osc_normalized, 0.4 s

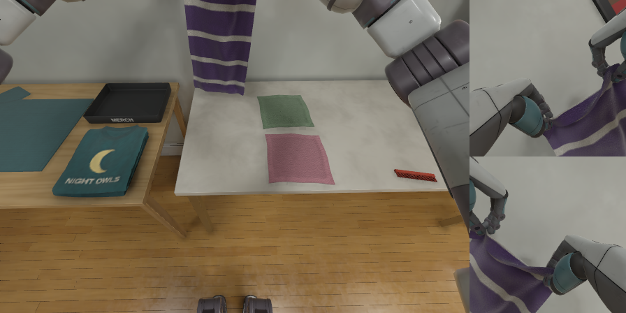R 1008 -52 536, 52 8 -85, 84 12 53, 0, tips 19 52 151, 26 68 154, 6 67 154. L 1005 148 542, 53 -8 -84, -84 11 -54, 0, tips 19 -51 152, 28 -70 155, 5 -66 154. Base. Head 0 54. Camera 193 0 624, 58 0 -81, 0 -100 0

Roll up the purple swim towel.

[0.353, 0.001, -0.051, 0.009, -0.027, 0.000, 1.00, 0.000, 0.000, 0.000, 0.000, 0.000, 0.000, 0.000, 0.000, 0.000, 0.355, 0.004, -0.039, -0.001, -0.021, -0.003, 1.00, 0.000, 0.000, 0.000, 0.000, 0.000, 0.000, 0.000, 0.000, 0.000, 0.000, 0.000, 0.000, 0.000, 0.000]
